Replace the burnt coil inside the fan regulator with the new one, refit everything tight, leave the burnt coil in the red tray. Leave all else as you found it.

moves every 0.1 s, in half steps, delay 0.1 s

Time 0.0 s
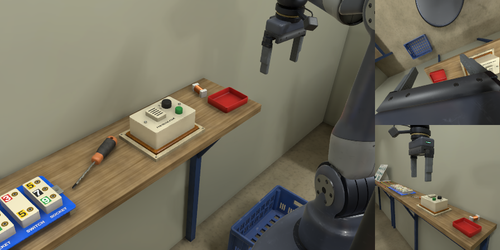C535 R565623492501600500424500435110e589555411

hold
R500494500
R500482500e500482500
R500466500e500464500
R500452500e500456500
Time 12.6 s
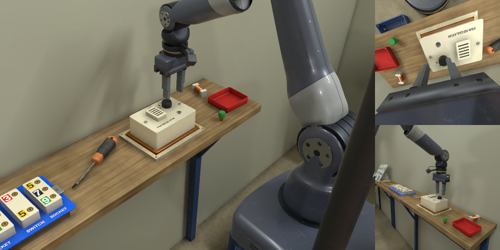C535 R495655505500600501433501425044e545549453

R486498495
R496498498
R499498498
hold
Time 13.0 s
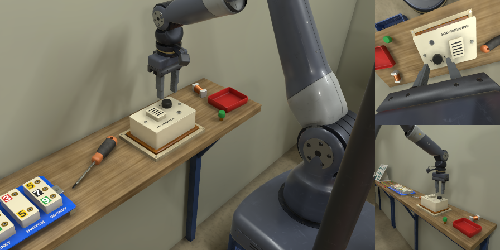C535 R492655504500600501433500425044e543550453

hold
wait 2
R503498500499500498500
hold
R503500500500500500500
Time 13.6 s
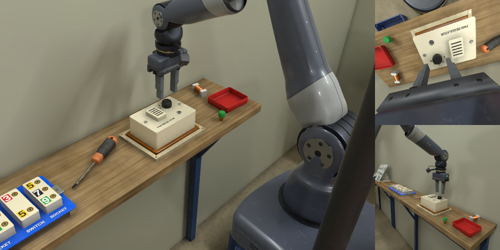C535 R492655504500600500433500425044e543550453

hold
R503498500
hold
R503500500
R502512499
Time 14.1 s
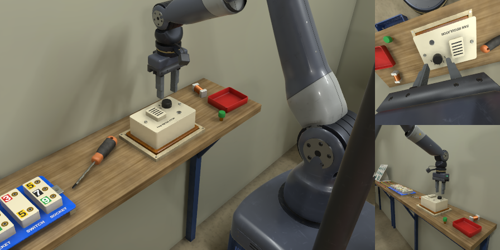C535 R492655504500600500433500425044e543550453

R501526502
R501534502
R501534502
R502526499
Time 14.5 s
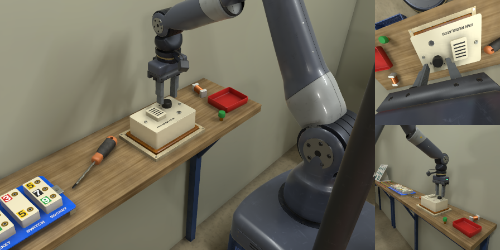C535 R492659505500600500433500425044e541552455

R502516499
hold
hold
R502498499500500500460
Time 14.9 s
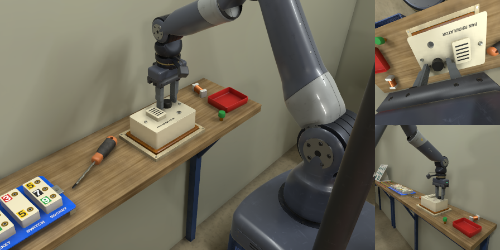C535 R492664505500600500433500425044e540554457

R502498499500500500460
R503500500500500500460
R503500500500500500467
hold
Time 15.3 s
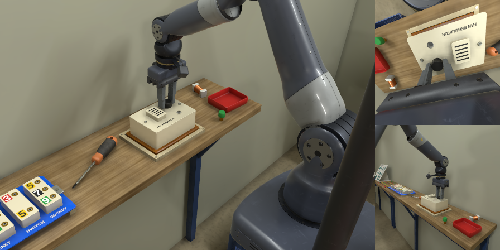C535 R492664504500600500433500425029e540554457

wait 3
R503498500
R503494500
R503490500
R503486500
hold
hold
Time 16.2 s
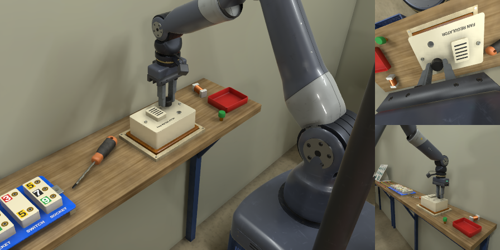C535 R492662505500600500433500425029e540553456

hold
R503482500
R504468505
R510470520
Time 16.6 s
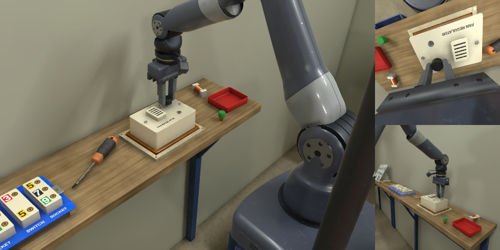C535 R492660505500600500433500425029e540553456

R514484537
R520500561
R525514574
R528530577
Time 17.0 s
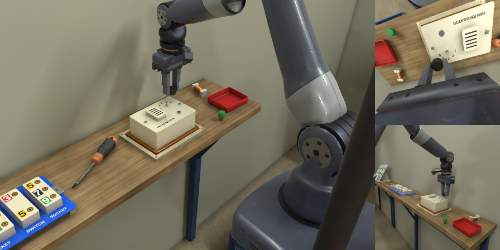C535 R495658515500600500433500425029e542553459

R525542574
R522560564
R517572550
R513570536
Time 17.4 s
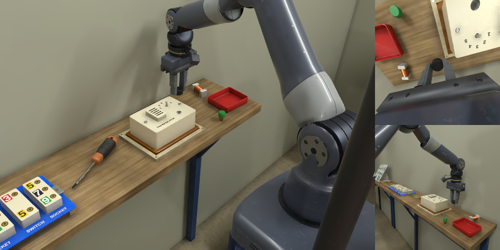C535 R500669529500600499433500425029e541562470

R510560523
R506542511
R504528505
R501516502
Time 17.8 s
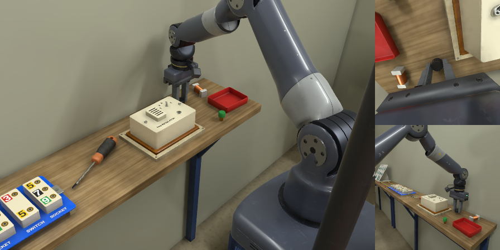C535 R501680534500600500433500425029e539570477

R502510499501500502515
hold
R502500499500500500500
hold
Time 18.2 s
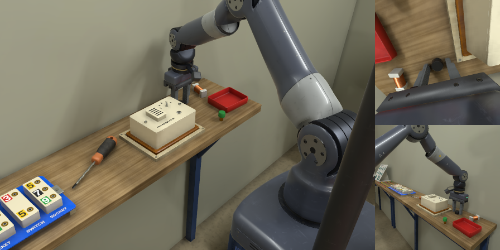C535 R501682534500600500433500425042e539571478

hold
hold
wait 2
R502478499500500500503
R500452497
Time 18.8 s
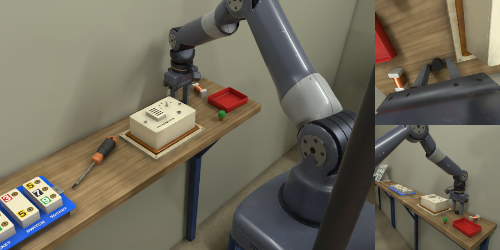C535 R501682534500600500433500425044e539572478

R494428489500506500500
R488414479500510500500
R483420472500514500500
R478440469498516501500
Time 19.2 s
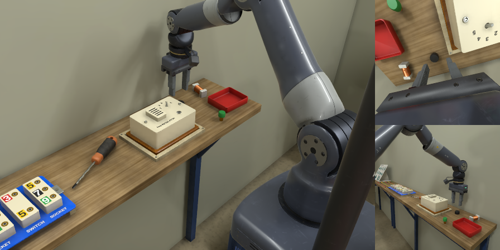C535 R499667531500600500430500429047e541565473

R469462458498524501500
R460480445500532500500
R446490428500540500500
R437492417498546501500
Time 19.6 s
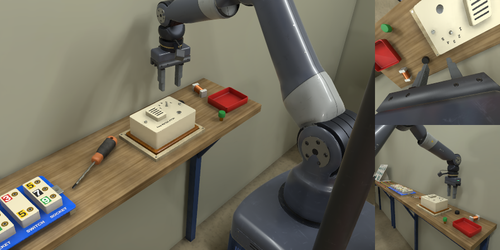C535 R493660523500600500419500441047e540559466

R434490412498548501500
R432490411498550501500
R435490411500550500500
R437492413500550500500
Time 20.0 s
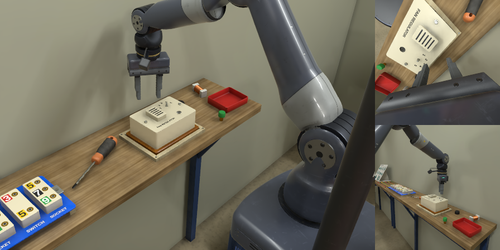C535 R478658505500600500404500473047e534557457

R434504412498550501500
R436518415498548501500
R441536422498546501500
R449546431498540501500
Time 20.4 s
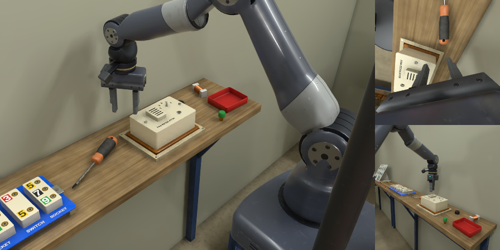C535 R462660484500600501401500514047e527558448

R463544450498530501500
R474532464498522501500
R487518480498512501500
R494508489500506500500
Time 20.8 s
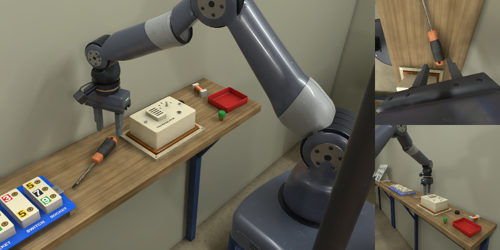C535 R454669474500600500406500534047e519563445

R499502496
R500500497
hold
hold
hold
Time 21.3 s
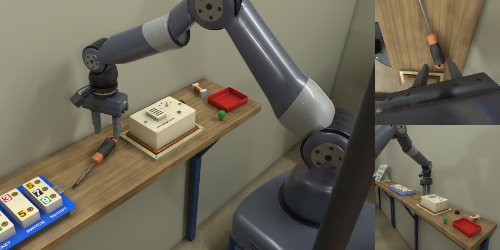C535 R453670473500600500407500536047e518564444

R502516503
R499536506
R500548503
R501546502
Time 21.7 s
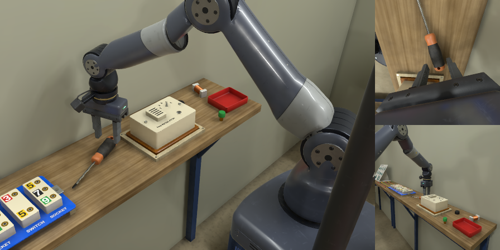C535 R453675474500600500407500536047e516566445

R503538500
R503522500
R502510499
hold
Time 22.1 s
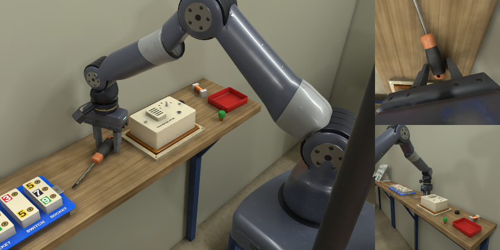C535 R453682474500600500407500536047e513570447

hold
R503496500500500500460
R503498500500500500460
R503498500501500502460
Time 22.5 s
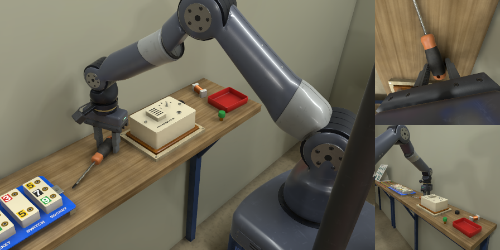C535 R453683474500600500407500536036e513570447

hold
hold
hold
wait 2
R503478500
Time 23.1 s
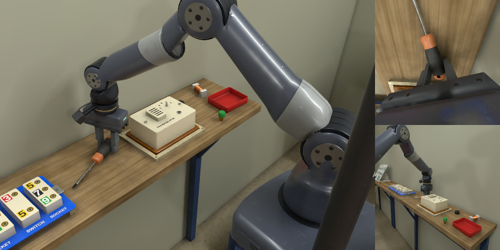C535 R453683474500600501407500536032e513570447

R507454502
R517428512502502499500
R531414524503504498500
R545414538508506497500
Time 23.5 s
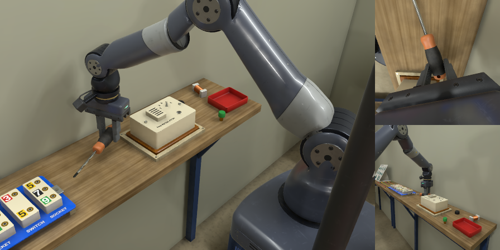C535 R454674475500600501407500536032e517566446

R558424548512508496500
R571438561513510495500
R580452569515510493500
R585462573517510492500
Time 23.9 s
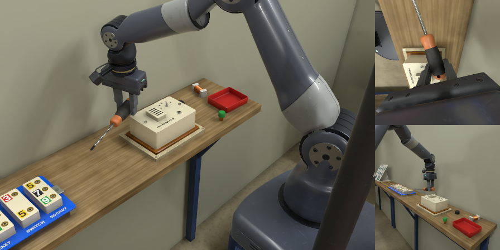C535 R468657487504599510409500542032e528556445

R585464573517512492500
R584464571515512490500
R585462573517512489500
R584462571517510489500
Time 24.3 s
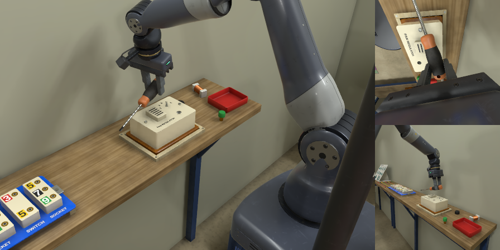C535 R486649503512597521413500549032e537550447

R585462573515510490500
R587462572515512490500
R586462570515512490500
R585466573517512489500
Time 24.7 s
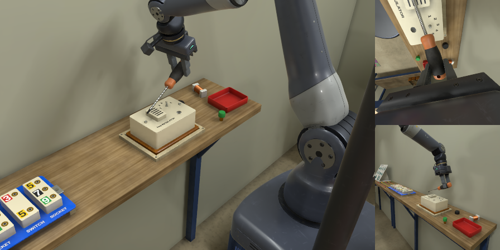C535 R504641518521593531417500556032e545547448

R585476573516512488500
R584484571514510489500
R575492563513510490500
R559508550511508491500
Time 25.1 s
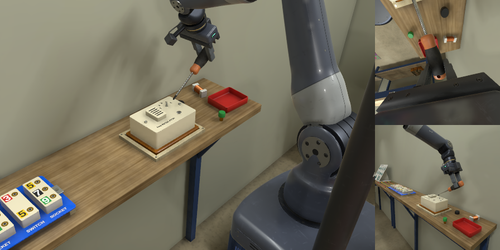C535 R522637533531587538422500563032e550546452

R544526537508506494500
R534554527506504495500
R526574520505504496500
R518574514
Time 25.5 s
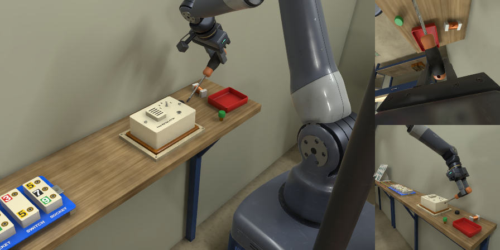C535 R531645541537583542425500566032e551549458

R509560505
R504540502
R502524499
R502508499
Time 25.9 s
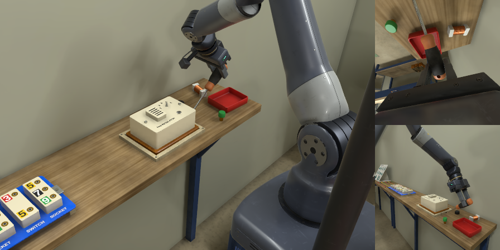C535 R533657543538583542425500567032e548554464

hold
hold
hold
R499498496
R497502492
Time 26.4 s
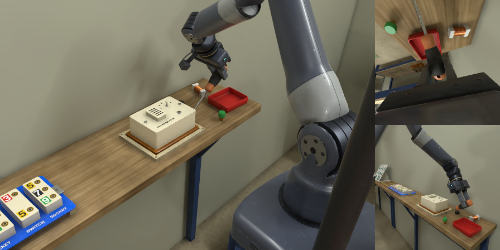C535 R533658543537583542425500567032e547554464

R495504491
R495506494
R495506494
R497506492
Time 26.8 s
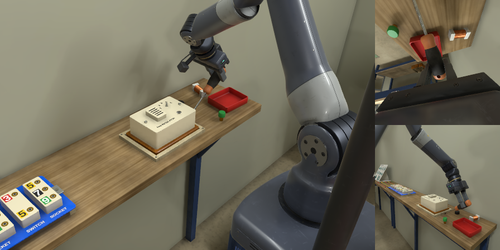C535 R531659541537583542425500567032e546555464

R495504491
R495506491502500499500
R502498499500500500500
R503500500
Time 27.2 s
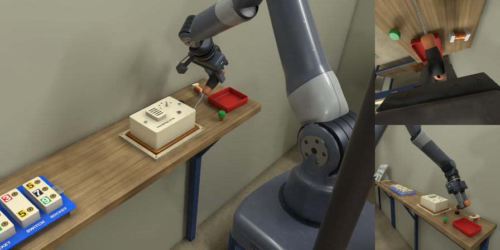C535 R531659540537583542425500566032e546555464

hold
hold
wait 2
R498490494498500501508
R493482488495500507500
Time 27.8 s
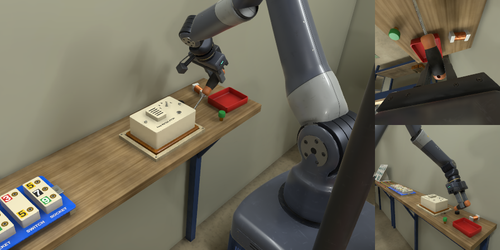C535 R531659541537583542425500567032e546555464

R485474481489500511500
R481468476484500512508
R475464469481500515500
R470462462481500518500
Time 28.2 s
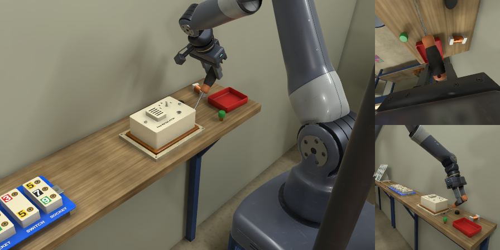C535 R528655537532588536425500567033e548552461

R468464459479500519500
R463466456478500520500
R461474454478500520500
R460476452478500520500
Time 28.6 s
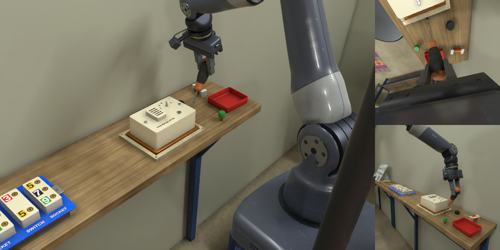C535 R519647528518596520426500567032e551548456

R460482452479498519500
R460486452479498519508
R469492461484500515500
R479496473489500511500
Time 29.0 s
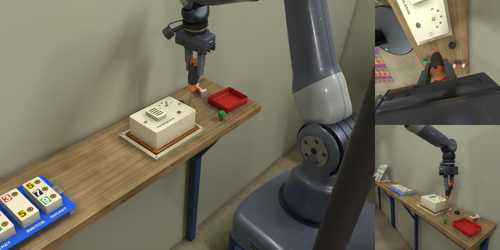C535 R511643518504600505425500566032e553546454

R488500484492500506500
R494500492495500504500
R499500496497500502500
R500500497
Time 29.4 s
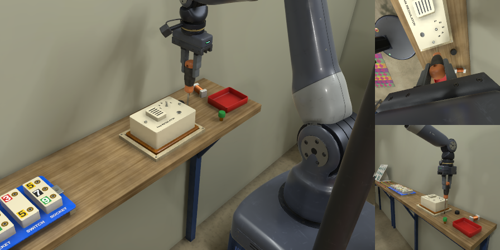C535 R508643515501600501425500566032e552546453

R500500497
hold
hold
hold
R502500499498500501490
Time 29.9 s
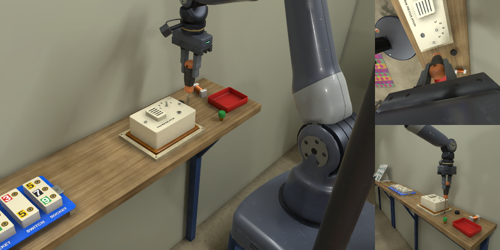C535 R508643515500600500425500566031e553546453

R502496499
R502480499
R500456497500504500500
R497428492500520500500
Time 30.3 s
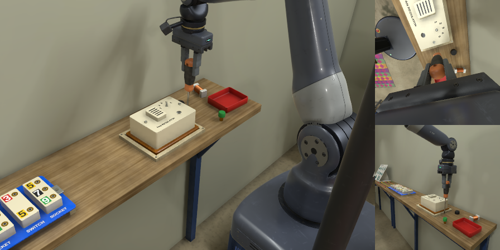C535 R508641515500600500425500567031e553546453

R493412488500538500500
R489414483500558500500
R486426478500574500500
R483444475502584499500
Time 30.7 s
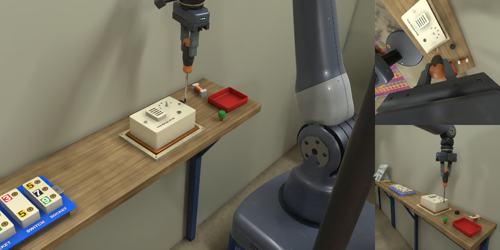C535 R505623512501600500452500588031e555543448

R481462476500584497500
R486474483499568498500
R493482488500546500500
R497488492500528500500
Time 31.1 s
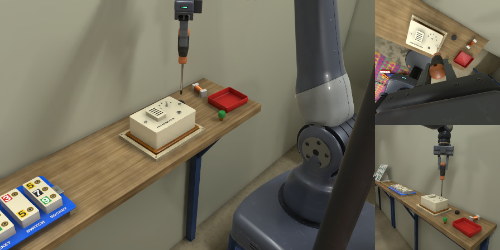C535 R502616508502600500505500600031e555542445

R499494496500516500500
R500498497
R502498499500502500500
hold
